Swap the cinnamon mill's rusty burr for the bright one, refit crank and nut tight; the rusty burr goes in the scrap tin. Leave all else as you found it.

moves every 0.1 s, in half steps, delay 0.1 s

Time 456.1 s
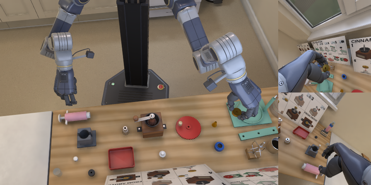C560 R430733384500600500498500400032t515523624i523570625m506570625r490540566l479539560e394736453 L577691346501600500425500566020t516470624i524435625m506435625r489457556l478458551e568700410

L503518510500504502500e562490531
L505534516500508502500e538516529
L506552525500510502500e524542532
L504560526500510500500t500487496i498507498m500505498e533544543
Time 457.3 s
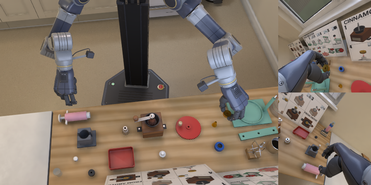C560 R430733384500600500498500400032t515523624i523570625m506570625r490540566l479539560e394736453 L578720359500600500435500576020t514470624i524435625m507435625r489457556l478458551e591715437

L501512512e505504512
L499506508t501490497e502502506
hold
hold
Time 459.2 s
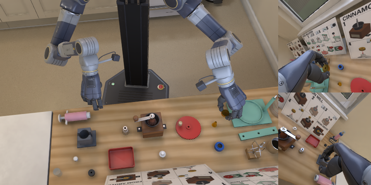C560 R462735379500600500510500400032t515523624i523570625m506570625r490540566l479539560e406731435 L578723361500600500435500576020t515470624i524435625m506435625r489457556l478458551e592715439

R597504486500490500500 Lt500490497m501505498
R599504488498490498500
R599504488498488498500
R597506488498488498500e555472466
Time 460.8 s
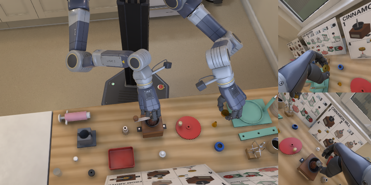C560 R511743371500600500533500406032t515523624i523570625m506570625r490540566l479539560e433722422 L578723361500600500435500576021t515471624i524435625m507435625r489457556l478458551e592715439

R498534504e491512507
R498528502
R498516502
hold
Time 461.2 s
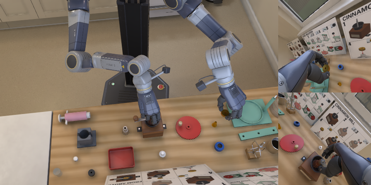C560 R511750371500600500534500406032t515523624i523570625m506570625r490540566l479539560e432725424 L578723361500600500435500576021t515471624i524435625m507435625r489457556l478458551e592715439

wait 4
R498496502
hold
hold
hold
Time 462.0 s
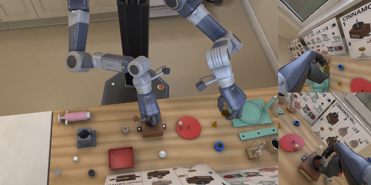C560 R511750371500600500534500406032t515523624i523570625m506570625r490540566l479539560e432724424 L578723361500600500435500576021t515471624i524435625m507435625r489457556l478458551e592715439

Rt500508500i500493500m500491500
Rt500512500i500489500m500488500
Rt500512500i500489500m500488500
Rt500501500i500496500m500494500
Rt500504498i500500499m500497498
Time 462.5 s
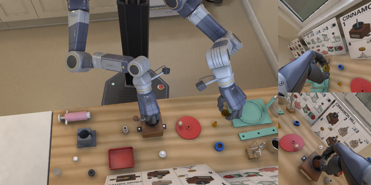C560 R511750371500600500534500406016t515530625i524561626m507561627r490540566l479539560e432724424 L578723361500600500435500576021t515471624i524435625m507435625r489457556l478458551e592715439

Rt501511496i499497498m499495496r500500498l500500498 Lt502489497
Rt502518495i499494498m499492496r500500497l500500497
Rt502518494i499493498m499491496r500500497
R500494502r500500497l501500497
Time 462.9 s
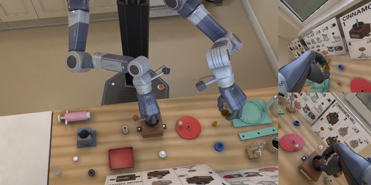C560 R511750371500600500534500406014t515532624i524561625m506561625r490540564l479539557e432725424 L578723361500600500435500576021t516471624i524435625m507435625r489457556l478458551e592715439

R500472502t501516495i499492498m500491496r500500497
R498448502r500500497l501501498
R490440505r500500497l500500498
R475442510500502500500
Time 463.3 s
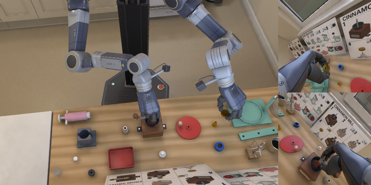C560 R510743371500600500534500406014t515532624i524561625m506561625r490540561l480540555e433721421 L578723361500600500435500576021t516471624i524435625m507435625r489457556l478458551e592715439

R446458518500512500500r500501497l500500498
R422476524500522500500e457510511 Lt500489498
R405490531500526500500e448520520
R397498532500528500500r499501499l500501499e446528528
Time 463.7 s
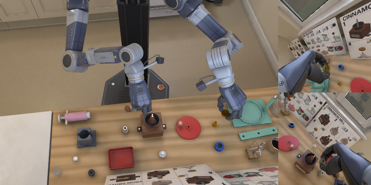C560 R498735375500600500523500403014t515532624i524561625m506561625r491541558l479540552e424723424 L578722361500600500435500576021t515471624i524435625m507435625r489457556l478458551e592715439

R397502532502528500500
R399508532502526502500
R407530531500524502500i498493497r500501499l500501499
R420554526500522502500
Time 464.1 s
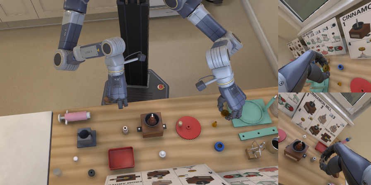C560 R473738383501600499500499400014t515532624i524561625m506561625r490542557l478541551e413732434 L578723361500600500435500576021t515471625i524435625m507435625r489457556l478458551e592715439

R444578518502514502500e468548574
R471596510e480546577
R490604505e494542576
R498602504500500500500e503536568
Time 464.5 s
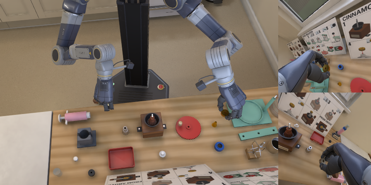C560 R465755385500600500494500400014t515532624i524561625m506561625r490542556l478541551e408743451 L578722361500600500435500576021t515471625i524435625m507435625r489457556l478458551e592715439

R500590502e506528557
R500574502e507520543
R498558502e505514533
R498546502e506510525
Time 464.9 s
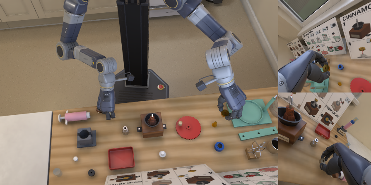C560 R466774385500600500494500400014t515532624i524561625m506561625r490542556l478541551e410747462 L578723361500600500435500576021t515471625i524435625m507435625r489457556l478458551e592715439

R500526504e503506512
hold
R498500502
hold
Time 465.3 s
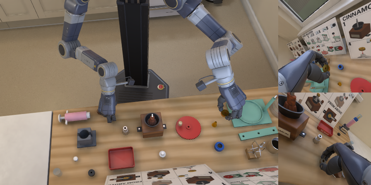C560 R466779385500600500494500400015t515531624i524561625m506561625r490542556l478541551e410748463 L578723361500600500435500576021t515471625i524435625m507435625r489457556l478458551e592715439

Rt500512497i499494499m500494498
Rt500504499i500498499m500498499
Rt500499500i500501500m500501500
Rt500498500i500502500m500502500
Rt500497500i500503500m500503500
Rt500496500i500504500m500504500
R498492502t500494500i500507500m500507500r500500503l500500503
R498464502m500506500r500499504l500499503
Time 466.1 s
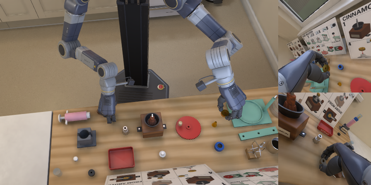C560 R465779385500600500494500400025t515526624i524566625m506566625r490542557l478541551e410748463 L578723361500600500435500576021t515471625i524435625m507435625r489457556l478458551e592715439

R500432502r500500505l501498506
R500410502r500500504l500499504
R498396502r500500503l500500503e491466433
R500392502r500500502l500500502e494458423
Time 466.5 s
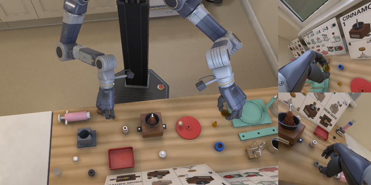C560 R465760385500600500494500400032t515523624i524570625m506570625r490542563l478540557e409743453 L578723361500600500435500576021t515471625i524435625m507435625r489457556l478458551e592715439

R506394500r500500502e502452418 Lt500489497m499504499
R529402492500498500500e519446413
R553416484500494500500r500499501l501500501e537442413
R576446478500488500500r500499501e550450428
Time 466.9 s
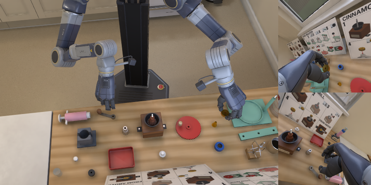C560 R472739383500600500496500400032t515523624i524570625m506570625r490542565l478540559e413732434 L578722361500600500435500576020t515470624i524435625m506435625r489457556l478458551e592715439

R592474473500484500500e557458444
R601490472500484500500r500499501l500499501e562462455
R601498472500484498500e563466463
R601504472498482498500e562470473
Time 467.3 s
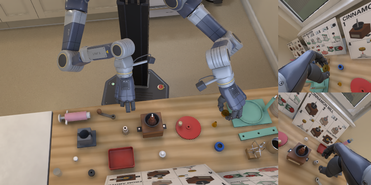C560 R494735377500600501509501400032t515523624i524570625m506570625r490540566l479539560e426723423 L578723361500600500435500576020t515470624i524435625m506435625r489457556l478458551e592716439

R595510471498484500500e560472481
R568530479498490500500e543490493
R539552489498496498500e519512508
R514560495e501524516
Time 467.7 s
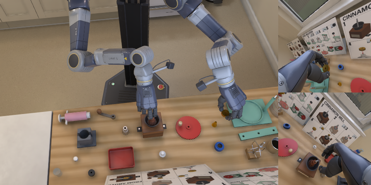C560 R510742372499600501517501401032t515523624i524570625m506570625r490540566l479539560e436720421 L578723361500600500435500576020t515470624i524435625m506435625r489457556l478458551e592716439

R500560500e493526517
R496554502
R496546502
R498526502
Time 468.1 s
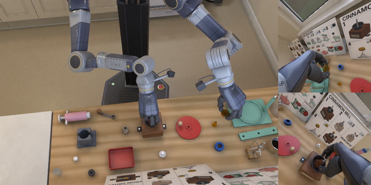C560 R511754371500600500517500401032t515523624i524570625m506570625r490540566l479539560e435725425 L578723361500600500435500576020t515470624i524435625m506435625r489457556l478458551e592715438

hold
hold
hold
Rt500509500i500493500m500492500
Rt500512500i500489500m500488500
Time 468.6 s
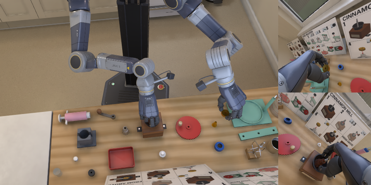C560 R511755371500600500517500401028t515525624i524568625m506568625r490540566l479539560e435726425 L578723361500600500435500576020t515470624i524435625m506435625r489457556l478458551e592715439

R498500502t500512500i500489500m500488500
Rt500503499i499499500m500499499
Rt501506497i499500499m500500498r500500498l500501498
Rt501512495i499497498m500497497r500500497l501500497
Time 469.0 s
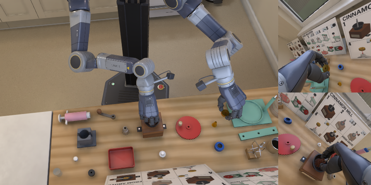C560 R511755371500600500517500401013t515533624i523561625m506560624r490540565l479539559e435726425 L578723361500600500435500576020t515470624i524435625m506435625r489457556l478458551e592715439

R498498502t502514495i499495498r500500497l501500497
Rt502514496m500495499r500500497l501501497
R498492500i499495499r500500497l501500497
R498472500i499494498m500495498r500500497l500500498
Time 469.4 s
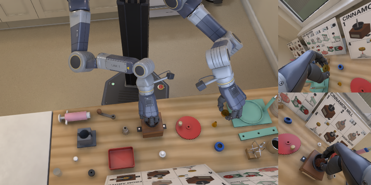C560 R510755372500600500517500401010t515535624i523561625m506559624r490540561l479540555e435726425 L578723361500600500435500576020t515470624i524435625m506435625r489457556l478458551e592715438

R498446500t501515495i499493498m500495498r500500497l500500498
R500434502l500500498
R498430502r500501498l500501498
R498430500e508462477
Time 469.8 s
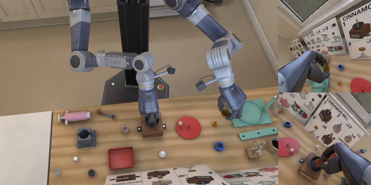C560 R510741371500600500516500401010t515535623i524561625m506559624r490541558l479540552e437721422 L578723361500600500435500576020t515470624i524435625m506435625r489457556l478458551e592715439

R494434498
R475446480500498500500m499494497r499501499l500501499
R457462461500496500500
R438480443500494500500
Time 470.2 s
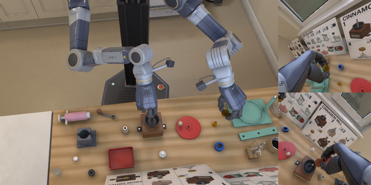C560 R506731366500600500518500402009t515536623i524561625m506558624r490541557l478541552e435715418 L578723361500600500435500576020t515470624i524435625m506435625r489457556l478458551e592715439

R429492430500492500500i499492498r500501499l500501499
R424496426500492500500
R423500428500492500500
R427510430498492498500e462490499
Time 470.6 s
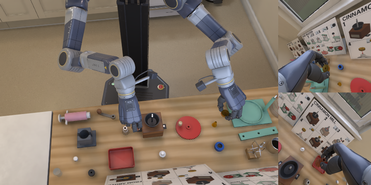C560 R490730350500600501524501403009t515536623i524561625m505558624r490542556l478542551e426713417 L578723361500600500435500576020t515470624i524435625m506435625r489457556l478458551e592715439

R431524432498492498500
R444552447498494500500
R463580465
R479596482
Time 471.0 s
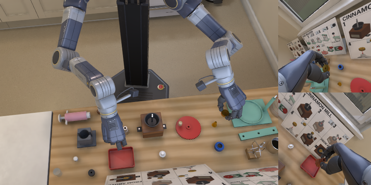C560 R478742337500600500528500404009t515536623i524561625m505558624r490542556l478542551e421715419 L578723361500600500435500576020t515470624i524435625m506435625r489457556l478458551e592715439

R492598497t500513496i498491497r500501500
R500584504
R502560506
R500530504 Lt502489497
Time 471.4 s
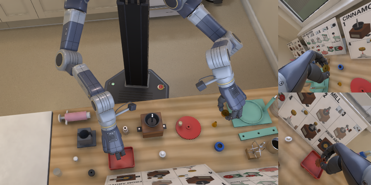C560 R477760337500600500528500404009t515536624i524561625m505558624r490543556l478542551e422723423 L578723361500600500435500576020t515470624i524435625m506435625r489457556l478458551e592715439

hold
hold
hold
R498520502
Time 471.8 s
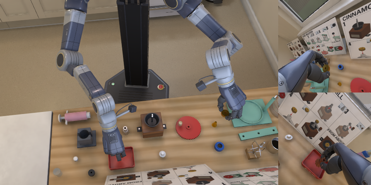C560 R477761337500600500528500404009t515536624i524561625m505558624r490543556l478542551e422723424 L578723361500600500435500576020t515470624i524435625m506435625r489457556l478458551e592715439

R498544502e502506504
R498550502500498500500
R498540502
R500522504
